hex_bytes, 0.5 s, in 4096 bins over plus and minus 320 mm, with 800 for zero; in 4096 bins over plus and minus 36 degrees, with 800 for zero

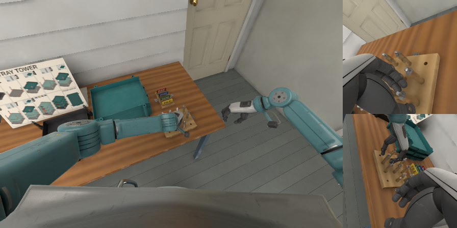R 283 556 339, 0 100 0, -90 0 43, 30, tips 15 24 124, 24 69 125, 6 69 125. L 32 652 363, 0 100 0, -33 0 -95, 30, tips 16 -24 125, 23 -69 125, 7 -69 126. Base. Camera 718, 0 83 56, 100 0 0

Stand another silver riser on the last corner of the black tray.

800800800800800800AF18008008008008008008008008007FF7FF81B800800800CD97FF7D98008008208007FC8267FD800800800
